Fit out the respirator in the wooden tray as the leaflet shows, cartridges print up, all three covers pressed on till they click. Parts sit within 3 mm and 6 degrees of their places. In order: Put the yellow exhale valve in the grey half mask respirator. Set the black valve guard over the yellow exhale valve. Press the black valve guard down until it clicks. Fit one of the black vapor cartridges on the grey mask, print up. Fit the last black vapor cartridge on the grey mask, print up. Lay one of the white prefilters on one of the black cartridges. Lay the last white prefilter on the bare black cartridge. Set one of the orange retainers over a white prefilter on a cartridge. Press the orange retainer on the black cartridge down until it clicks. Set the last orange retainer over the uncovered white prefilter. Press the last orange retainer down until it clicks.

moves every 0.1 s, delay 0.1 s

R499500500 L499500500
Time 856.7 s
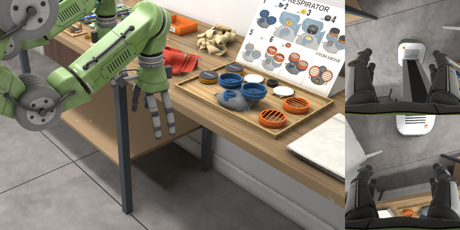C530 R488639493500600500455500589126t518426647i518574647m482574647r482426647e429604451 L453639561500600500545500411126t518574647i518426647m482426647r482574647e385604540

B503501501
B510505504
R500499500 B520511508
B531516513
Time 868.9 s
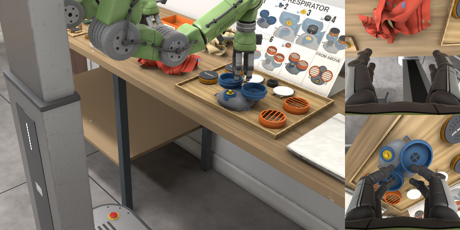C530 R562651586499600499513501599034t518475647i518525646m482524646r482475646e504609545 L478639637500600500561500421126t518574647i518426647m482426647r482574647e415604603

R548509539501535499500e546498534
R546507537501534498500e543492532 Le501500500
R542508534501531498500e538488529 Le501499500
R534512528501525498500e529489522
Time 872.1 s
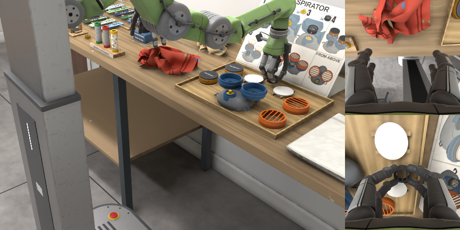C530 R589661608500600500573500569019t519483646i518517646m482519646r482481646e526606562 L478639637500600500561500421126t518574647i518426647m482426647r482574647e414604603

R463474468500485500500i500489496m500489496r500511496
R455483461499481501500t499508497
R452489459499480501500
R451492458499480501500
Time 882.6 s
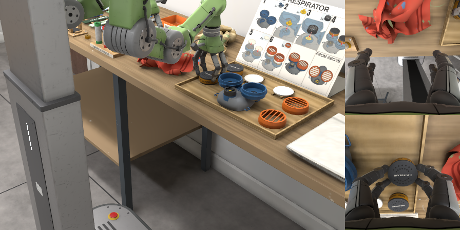C530 R534667618500600500433500574057t518464647i518537647m482537647r482464647e494614553 L478639637500600500561500421126t518574647i518426647m482426647r482574647e415605603

R499498500t500510498i500485497m500485497r500515497
R499492500t500512497i500482496m500482496r500518496
R500482499
R502467494t500511498i500484497m500484497
R505456487r500516497
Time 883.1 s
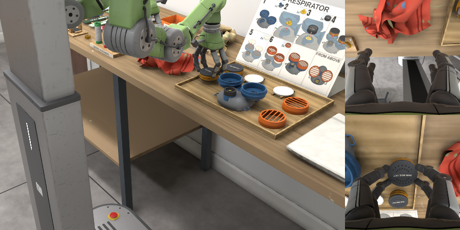C530 R534660618500600500433500574054t518465646i518535646m482535646r482465646e494611553 L478639637500600500561500421126t518574647i518426647m482426647r482574647e415605603

R512456474
R519464461
R524476452
R525485451
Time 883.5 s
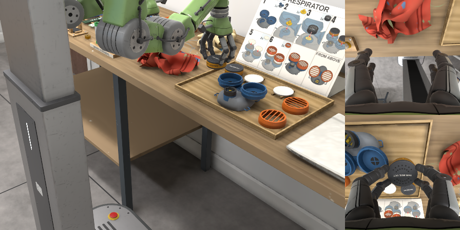C530 R542645604500600501433500574054t518465646i518535646m482535646r482465646e494604547 L478639637500600500561500421126t518574647i518426647m482426647r482574647e415605603

R521494458
R516500468
R509506481
R504509492
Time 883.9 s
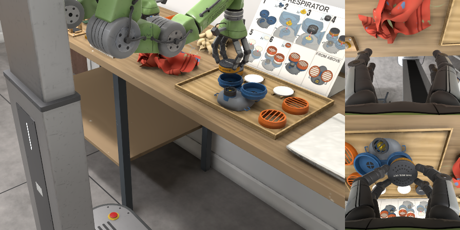C530 R549644591500600501433499574054t518465646i518535646m482535646r482465646e494603541 L478639637500600500561500421126t518574647i518426647m482426647r482574647e415605603

R500507497
hold
hold
hold
hold
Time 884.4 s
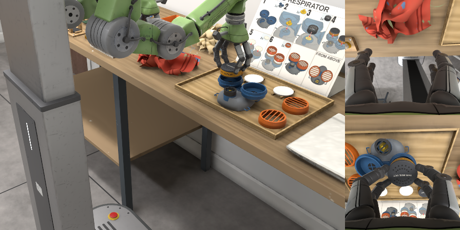C530 R549646590500600500433500574054t518465646i518535646m482535646r482465646e494605541 L478639637500600500561500421126t518574647i518426647m482426647r482574647e415605603

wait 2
R500504500
R500508501
R500512501
R500513501
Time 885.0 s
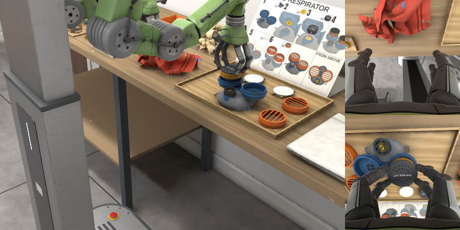C530 R550649591500600500433500574054t518465646i518535646m482535646r482465646e494606541 L478639637500600500561500421126t518574647i518426647m482426647r482574647e415605603

R500513500
R499510500t500508499i500488498m500488498r500512498
R499505499t500503500i500496500m500496500r500504500
R499502499t500499500i500501500m500501500r500499500
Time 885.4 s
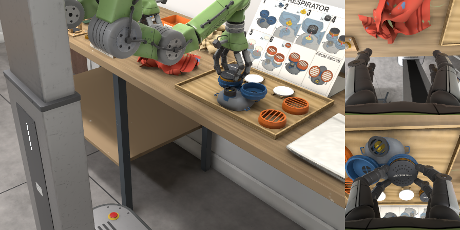C530 R550654591500600500433500574055t519464646i518535646m482535646r482465647e494609541 L478639637500600500561500421126t518574647i518426647m482426647r482574647e415605603

Rt500499500i500501500m500501500r500499500
Rt500498500i500502500m500502500r500498500
Rt500498500i500502500m500502500r500498500
Rt500496500i500505500m500505500r500495500
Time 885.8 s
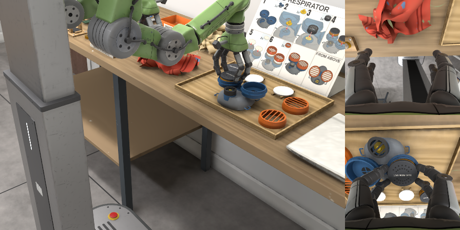C530 R550654591500600500433500574059t519462646i518537646m482538647r482462647e494609541 L478639637500600500561500421126t518574647i518426647m482426647r482574647e415605603

Ri500506500m500504500r500496500
Ri500504500
Ri500501500
hold
hold
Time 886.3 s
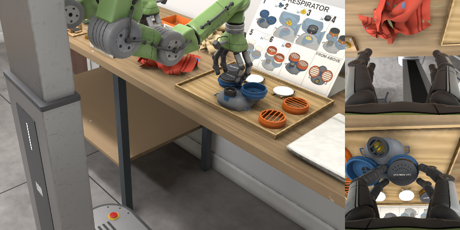C530 R550654591500600500433500574067t519459646i518542646m482541647r482459647e494609541 L478639637500600500561500421126t518574647i518426647m482426647r482574647e415605603

hold
R500491501
R501483505
R503482517
R506489531t500497500i500502500m500502500r500498500
R511500549
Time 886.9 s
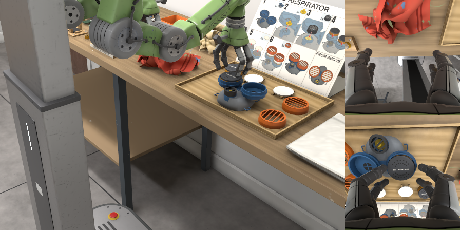C530 R551649595500600500433500575067t519459646i518542646m482541647r482459647e498606546 L478639637500600500561500421126t518574647i518426647m482426647r482574647e415605603

R514509561t500498500
R514513566
R513514564
R511516553
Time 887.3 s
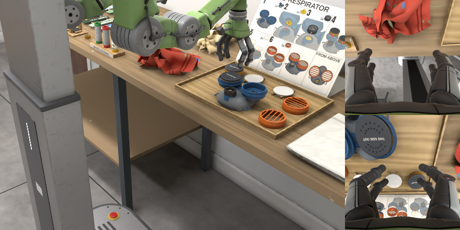C530 R556652620499600499433501574071t519457646i518543646m482543647r482457647e509603565 L478639637500600500561500421126t518574647i518426647m482426647r482574647e415605603

R507519539
R503519521
R501516508
R500510501
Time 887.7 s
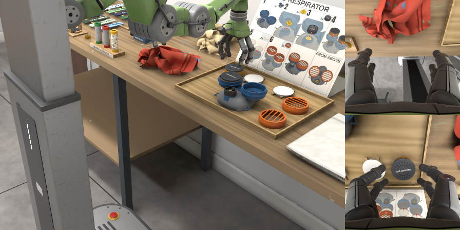C530 R558660634500600499433501574071t519457646i518543646m482543647r482457647e512602573 L478639637500600500561500421126t518574647i518426647m482426647r482574647e414605603

R500504499
hold
hold
hold
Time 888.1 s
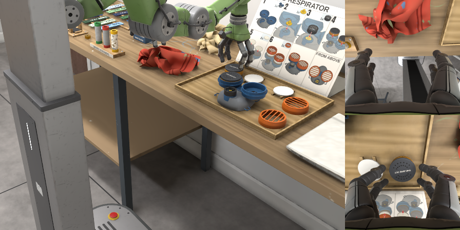C530 R559662635500600500433500574071t519457646i518543646m482543647r482457647e512603573 L478639637500600500561500421126t518574647i518426647m482426647r482574647e415605603

R499504499
R499509498
R500511498
R500509499t500503500i500497500m500497500r500503500
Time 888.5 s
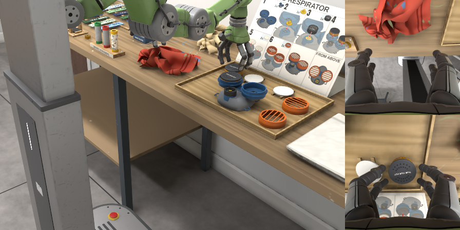C530 R559665634500600500433500574071t519457646i518543646m482543647r482457647e512604573 L478639637500600500561500421126t518574647i518426647m482426647r482574647e415605603

R500505499t500505500i500495500m500495500r500505500
R500502500t500505500
Rt500505500i500495500m500495500r500505500
R499500499t500505500i500495500m500495500r500505500
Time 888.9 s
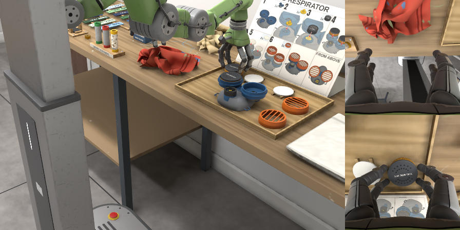C530 R559667634500600500433500574061t519462646i518539646m482538647r482462647e512604573 L478639637500600500561500421126t518574647i518426647m482426647r482574647e415605603

Rt500501500i500499500m500499500r500501500
Rt500505499i500493499m500492499r500507499
R499498499t500509499i500486498m500486498r500514498
R499491498t500512498i500482497m500482497r500518497
R500481497
R501468489
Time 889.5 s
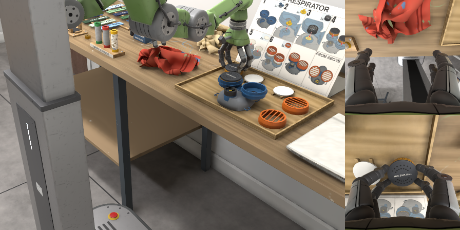C530 R559665634500600500433500574056t519464646i518536646m482535647r482465647e512604572 L478639637500600500561500421126t518574647i518426647m482426647r482574647e415605603

R502460478
R503463460
R504472446
R505480436
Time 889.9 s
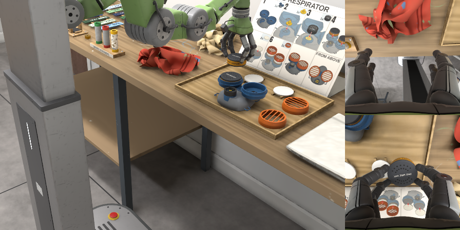C530 R560651623501600501433500574056t519464646i518536646m482535647r482465647e510603563 L478639637500600500561500421126t518574647i518426647m482426647r482574647e415605603

R507484433
R507487433
R506488434
R505488437
